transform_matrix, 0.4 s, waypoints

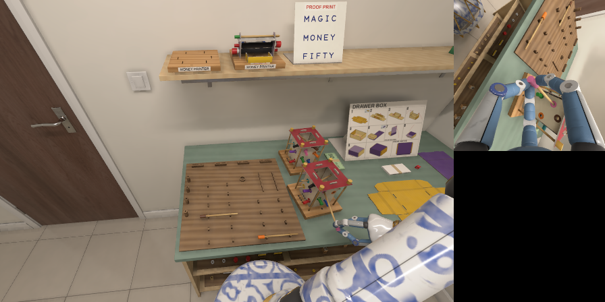R 312 -240 930, 42 59 -69, 81 9 57, 6, tips 0 -6 146, 17 10 146, -5 3 146. Base. Head -2 43. Camera 23 148 1563, 73 -2 -68, -3 -100 0
matrix: -0.401 0.814 0.420 0.312 0.802 0.091 0.590 -0.240 0.442 0.574 -0.689 0.930; gripper: 0.006; thumb: 0.000 -0.006 0.146; index: 0.017 0.010 0.146; middle: -0.005 0.003 0.146
base: 0.000 0.000 0.000
head: -0.029 0.753

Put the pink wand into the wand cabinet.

matrix: -0.401 0.813 0.421 0.324 0.803 0.090 0.590 -0.239 0.441 0.575 -0.689 0.930; gripper: 0.000; thumb: 0.000 0.005 0.139; index: 0.004 0.002 0.139; middle: 0.010 -0.006 0.136
head: -0.030 0.753
